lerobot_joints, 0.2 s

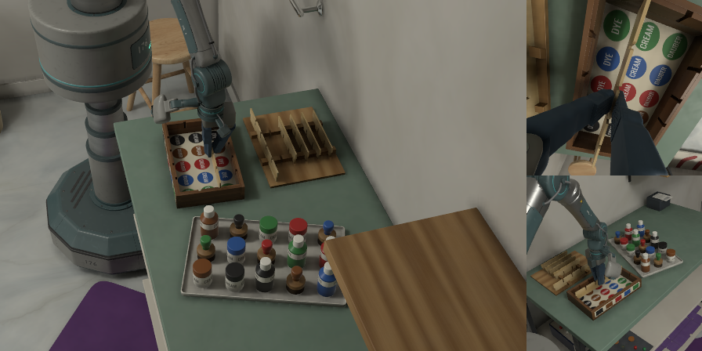R joints 37 53 94 0 36 -155, 492 -354 56, -3 2 -100, -89 -46 2, 3. Torso joints 277. Base. Camera 953 -1712 1432, -16 68 -72, 96 26 4
{"j1.pos": 37.5, "j2.pos": 52.8, "j3.pos": 93.5, "j4.pos": -0.1, "j5.pos": 35.5, "j6.pos": -155.0, "grip.pos": 3, "t1.pos": 277.0, "forward.pos": 0.0, "left.pos": 0.0, "turn_left.pos": 0.0}

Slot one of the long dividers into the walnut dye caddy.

{"j1.pos": 37.5, "j2.pos": 53.4, "j3.pos": 93.3, "j4.pos": -0.4, "j5.pos": 34.9, "j6.pos": -154.8, "grip.pos": 1, "t1.pos": 277.0, "forward.pos": 0.1, "left.pos": 0.1, "turn_left.pos": 0.0}
